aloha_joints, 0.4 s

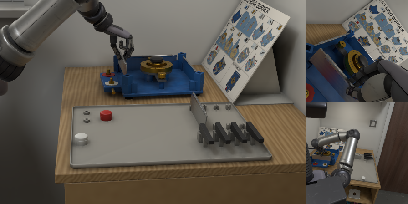R joints 145 32 48 119 -96 -69 103, 487 -91 104, 7 -1 -100, 91 -41 7, 2, tips 12 31 104, 19 46 105, 5 46 106, -8 36 47. Torso joints 668. Base. Camera -393 -1390 549, 57 74 -36, 79 -61 2
[2.524, 0.564, 0.833, 2.079, -1.676, -1.211, 1.804, 0.03, 0.012, 0.031, 0.104, 0.019, 0.046, 0.105, 0.005, 0.046, 0.106, -0.008, 0.036, 0.047, 0.668, 0.000, 0.000, 0.000]

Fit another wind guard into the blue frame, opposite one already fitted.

[2.517, 0.558, 0.830, 2.086, -1.685, -1.207, 1.821, 0.00, 0.014, 0.044, 0.100, 0.018, 0.040, 0.103, 0.004, 0.040, 0.103, -0.008, 0.037, 0.047, 0.668, 0.000, 0.000, 0.000]
